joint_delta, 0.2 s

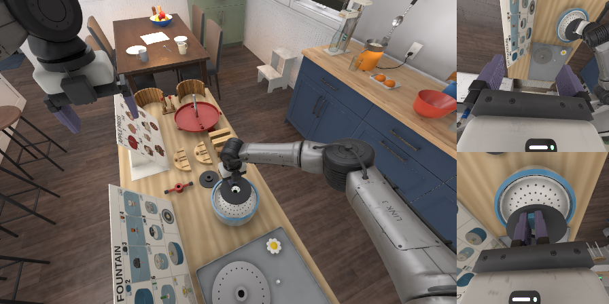R joints 76 29 -102 72 -96 68 -135, 604 -200 1028, 0 0 -100, 0 -100 0, 11. L joints 118 17 -101 70 116 -97 52, 588 78 1459, 0 0 -100, 0 -100 0, 94. Torso joints 634. Base. Camera 231 -29 1698, 59 -24 -77, -38 -92 0

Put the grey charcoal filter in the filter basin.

R485489498480495488494489 B500500500
